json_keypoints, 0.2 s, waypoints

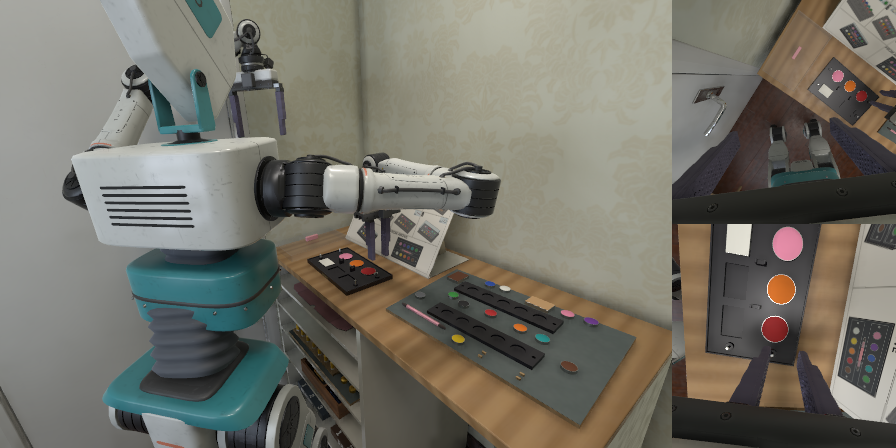R 384 -313 79, 0 1 -100, 71 -71 0, 38. L 439 37 435, 0 0 -100, 0 -100 0, 128. Base. Camera -470 -430 480, 91 26 -33, 25 -97 -7
{"right": {"points": [383.5, -313.5, 198.6, 363.6, -292.1, 78.7, 404.5, -333.2, 78.6]}, "left": {"points": [439.7, 37.1, 555.4, 439.4, -37.0, 435.5, 439.3, 111.0, 435.4]}, "base": [0.0, 0.0, 0.000]}

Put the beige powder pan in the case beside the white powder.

{"right": {"points": [367.8, -372.3, 198.5, 347.7, -352.2, 78.4, 389.0, -392.9, 78.6]}, "left": {"points": [439.6, 37.0, 555.5, 439.4, -37.0, 435.5, 439.2, 111.0, 435.5]}}
